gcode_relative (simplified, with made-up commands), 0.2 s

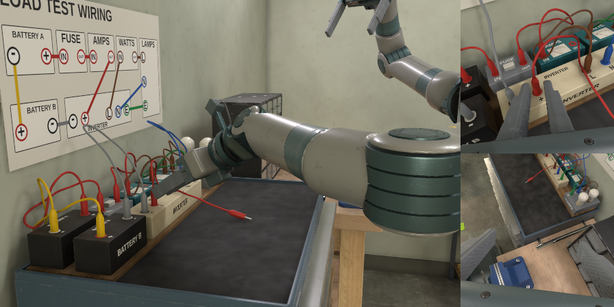R 391 -314 428, 33 55 -77, 86 -51 0, 128. L 730 279 91, 81 -28 -52, -33 -95 -1, 21. Base. Camera 362 1097 344, 26 -94 -20, -96 -27 -1

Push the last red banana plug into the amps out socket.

T1 G91 G1 X-0.1 Y0.4 Z0.1
T2 G91 G1 X-15.4 Y-3.6 Z7.7 A1.7 B5.7 C2.8 S21.4
